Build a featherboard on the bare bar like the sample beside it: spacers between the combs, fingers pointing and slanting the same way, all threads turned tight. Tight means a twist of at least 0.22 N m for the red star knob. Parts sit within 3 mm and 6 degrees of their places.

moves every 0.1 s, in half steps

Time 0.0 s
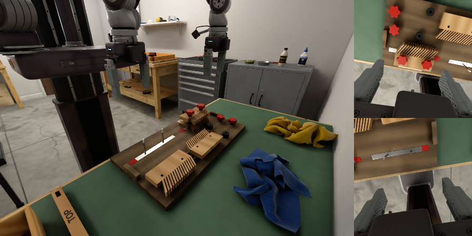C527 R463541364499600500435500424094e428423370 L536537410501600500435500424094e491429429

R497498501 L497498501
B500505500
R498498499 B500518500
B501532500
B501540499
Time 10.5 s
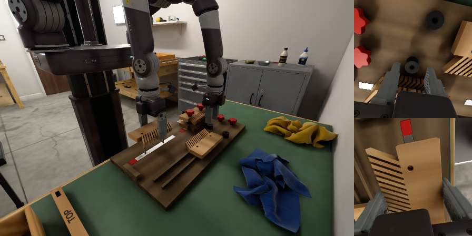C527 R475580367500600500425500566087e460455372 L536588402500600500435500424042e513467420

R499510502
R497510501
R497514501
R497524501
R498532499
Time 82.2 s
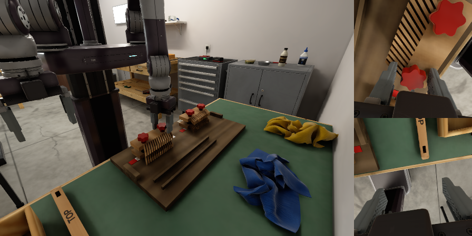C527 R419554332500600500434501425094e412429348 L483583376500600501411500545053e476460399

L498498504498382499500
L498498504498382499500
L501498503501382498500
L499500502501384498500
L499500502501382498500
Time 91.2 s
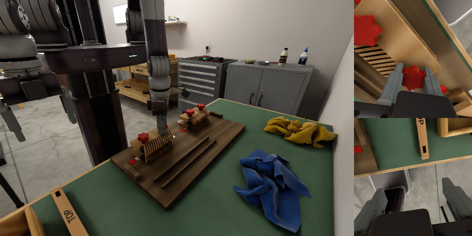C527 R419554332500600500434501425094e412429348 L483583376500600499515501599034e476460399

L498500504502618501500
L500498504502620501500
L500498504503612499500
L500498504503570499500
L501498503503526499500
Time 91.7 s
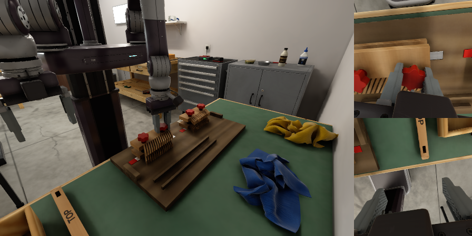C527 R419554332500600500434501425094e412429348 L483583376499600499585501553034e476460399

hold
hold
L498498504503450497519
L498498504503400497500
L501498503503384497500
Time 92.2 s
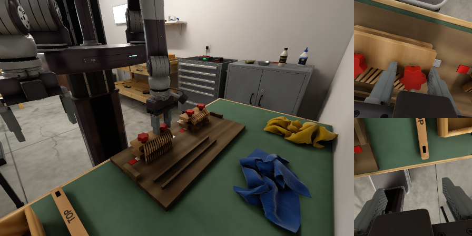C527 R419554332500600500434501425094e412429348 L483583376500600500552500585053e476460399

L501498503503382499500
L501498503501380498500
L501500503499382497500
L499500502499382497500
L499498502501382498500
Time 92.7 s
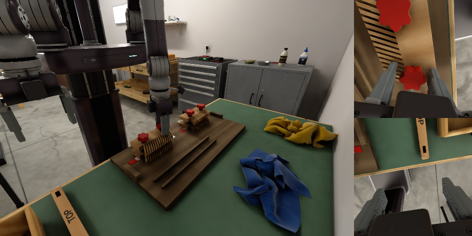C527 R419554332500600500434501425094e412429348 L483583376500600500447500585053e476460399

L499498502501382498500
L501498503501382498500
L501498503501380498500
L499498502499382497500
L498498504499382497500
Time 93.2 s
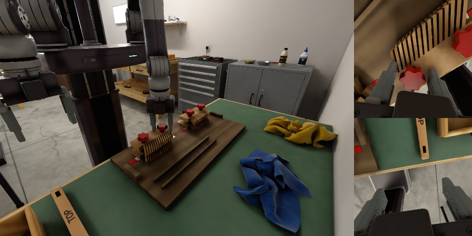C527 R419554332500600500434501425094e412429348 L483583376501600501400501491053e475460399

L498498504499380497500
L501498503498380499500
L501500503498382499500
L501500503501382498500
L499498502501382498500
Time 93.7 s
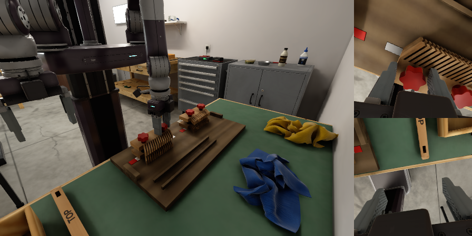C527 R419554332500600500434501425094e412429348 L483583376500600501464501407053e475461399

L499498502499382497500
L499498502499382497500
L499498502498382499500
L499498502498380499500
L501498503499382497500
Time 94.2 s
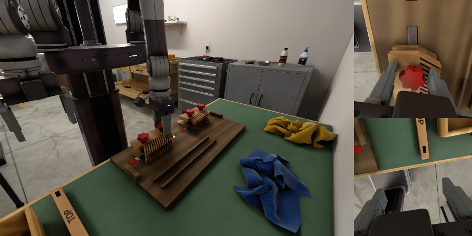C527 R419554332500600500434501425094e412429348 L483583376500600501559501420053e475461400

L501498503501390498460
L499498502501430498460
L499498502498482499465
L499500502500546500500
L499498502499594502500
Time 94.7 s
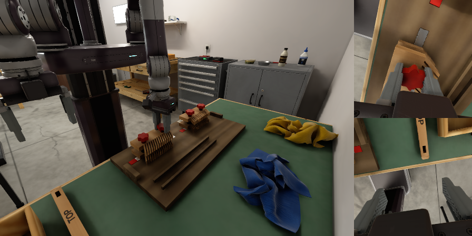C527 R419554332500600500434501425094e412429348 L483583376500600501580500440034e475461400

L499500502499616502500
L499500502501620503500
L498500504501618503500
L498500504501618503500
L498500504501618503500
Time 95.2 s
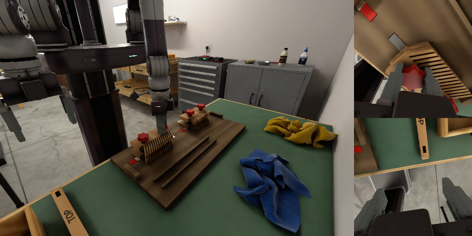C527 R419554332500600500434501425094e412429348 L483583376501600500481500402034e475461400

L500500504501618503500
L500500504502618501500
L500500504502620501500
L500500504504620502500
L500500504504620502500
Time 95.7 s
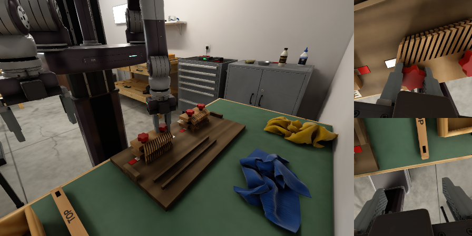C527 R419554332500600500434501425094e412429348 L483583376500600500404500473034e476460399

L500500504502618501500
L500500504502618501500
L500500504502618501500
L500500504502620501500
L500500504502620501500
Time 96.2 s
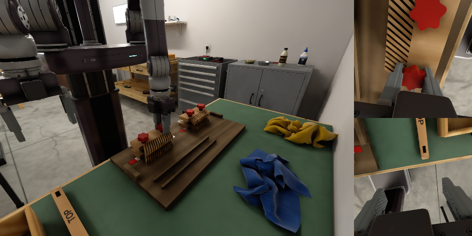C527 R419554332500600500434501425094e412429348 L483583376500600499433500574034e476460399

L500500504503618499500
L500500504503618499500
L500500504504620500500
L500500504504618500500
L500500504503620499500
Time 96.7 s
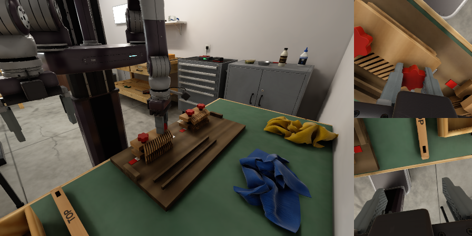C527 R419554332500600500434501425094e412429348 L483583376500600500536500593034e476460399

L500498504502620501500
L501498503503610499500
L501498503503568499500
L501498503503526499500
hold
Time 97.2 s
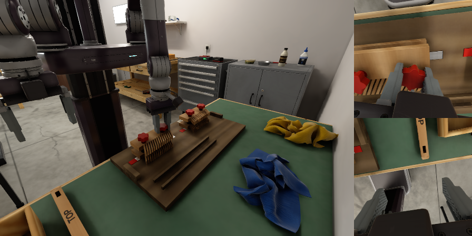C527 R419554332500600500434501425094e412429348 L483583376500600500585500553034e476460399

hold
L500498504503450497519
L500498504502402496500
L499498502502382496500
L499498502501382498500
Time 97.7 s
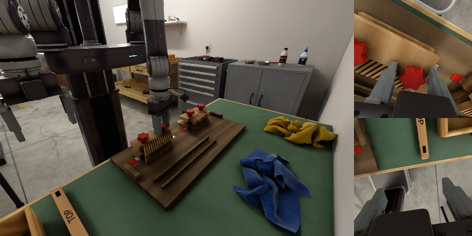C527 R419554332500600500434501425094e412429348 L483583376500600501532499595053e476460399

L501498503501382498500
L502498501499382497500
L501500503499380497500
L499500502501380498500
L499498502501382498500
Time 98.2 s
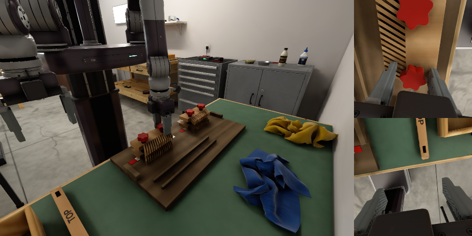C527 R419554332500600500434501425094e412429348 L483583376500600501429499571053e476461399

L498498504499382497500
L500498504499380497500
L501498503501380498500
L499498502501382498500
L499500502499382497500
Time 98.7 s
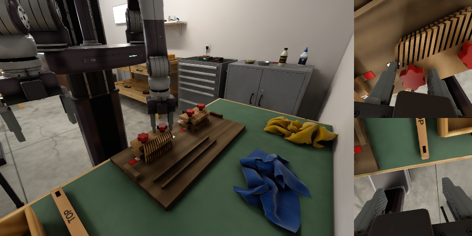C527 R419554332500600500434501425094e412429348 L483583376501600502402501478053e475461399

L499500502499382497500
L501498503498380499500
L501498503498380499500
L499498502499382497500
L499498502499382497500
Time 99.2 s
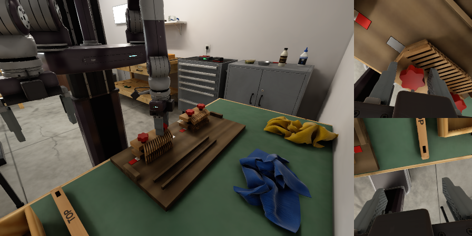C527 R419554332500600500434501425094e412429348 L483583376501600501487501401053e475461399

L499498502499380497500
L501498503499382497500
L500498504499382497500
L498498504499382497500
L499500502498390499460
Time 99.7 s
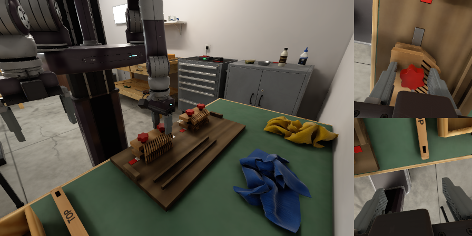C527 R419554332500600500434501425094e412429348 L483583376501600501583500444048e475461400

L499500502500430500460
L501498503500482500465
L501498503500542500500
L499498502500588500500
L499498502499606502500
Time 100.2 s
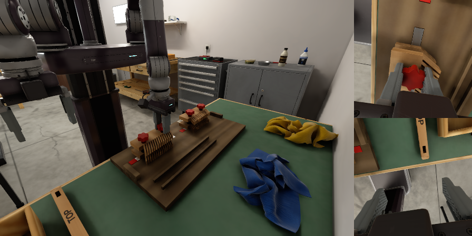C527 R419554332500600500434501425094e412429348 L483583376501600501568500427034e475461400

L499498502501610503500
L498498504501610503500
L498498504501612503500
L498498504501612503500
L498498504501610503500
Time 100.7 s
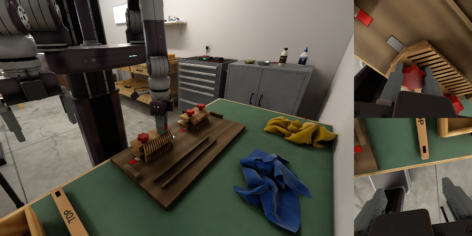C527 R419554332500600500434501425094e412429348 L483583376501600500472500404034e475461400

L500498504504610502500
L500498504504612502500
L500498504504612502500
L500498504504612502500
L500500504504612500500
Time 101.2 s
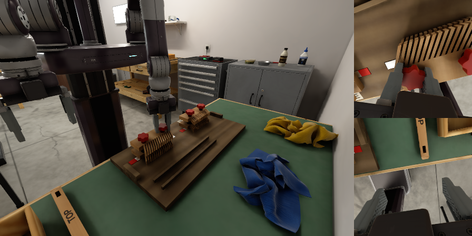C527 R419554332500600500434501425094e412429348 L483583376500600499403500476034e476461400

L499500506504610500500
L500498504504610500500
L500498504504612500500
L500498504503612499500
L500498504503612499500
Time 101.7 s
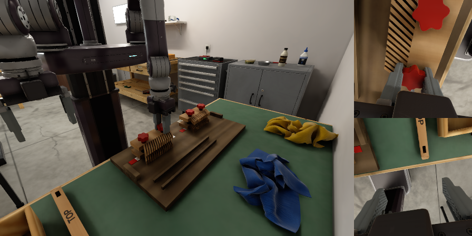C527 R419554332500600500434501425094e412429348 L483583376500600500430500571034e476461399

L500498504503610499500
L500498504503610499500
L500498504503612499500
L500498504504604500500
L500498504504568500500
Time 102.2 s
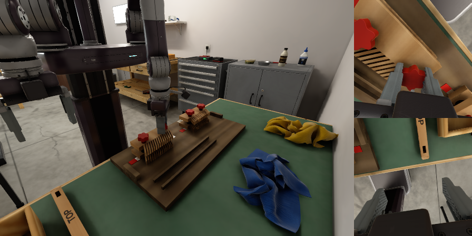C527 R419554332500600500434501425094e412429348 L483583376500600500511500599034e476460399

hold
L498498504503508499500
hold
hold
L500498504503504499529
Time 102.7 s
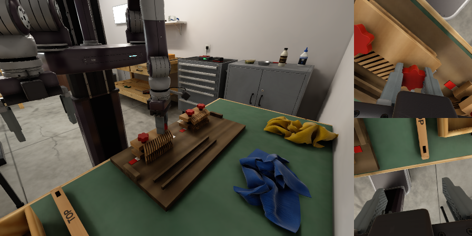C527 R419554332500600500434501425094e412429348 L483583376500600500522500598034e476460399

hold
hold
hold
L499496502
L499478502
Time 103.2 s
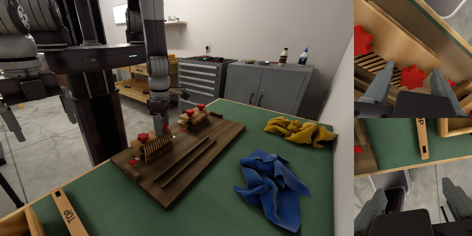C527 R419554332500600500434501425094e412429348 L483582376501600501523499597063e476460399

L499456502
L498430504500498500500
L498414510500488500500
L491414529500462500500
L484422550500434500500
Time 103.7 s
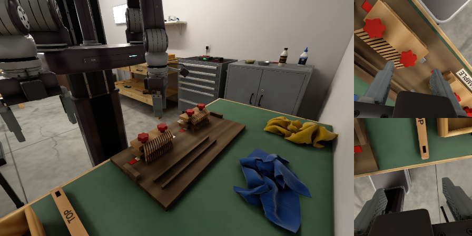C527 R419554332500600501434501425094e412429348 L482563380501600500504500600063e473444406

L479432561500418500500
L478440563503414499500
L482456549503432499500
L489470534502454501500
L494486519502476501500
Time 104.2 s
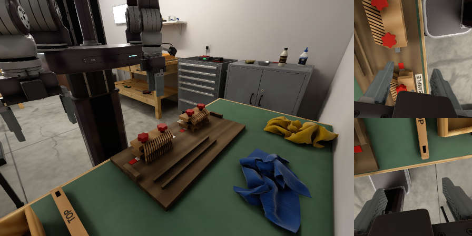C527 R419554332500600501434501425094e412429348 L478551392501600501447500585063e469430418

L499496508
hold
hold
L499498502
hold
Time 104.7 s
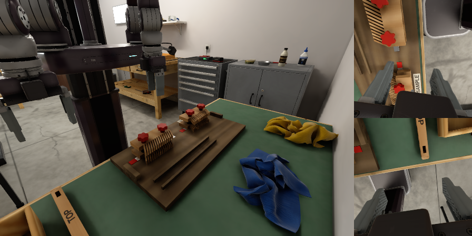C527 R419554332500600500434501425094e412429348 L478551392500600502447499584063e469430419

hold
hold
hold
hold
hold
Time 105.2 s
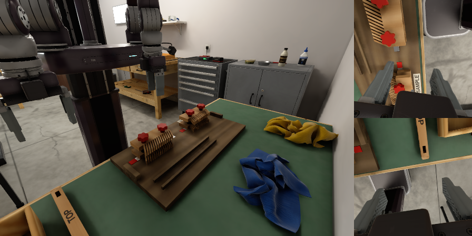C527 R419554332500600500434501425094e412429348 L478551392500600502447499585063e469430419

done
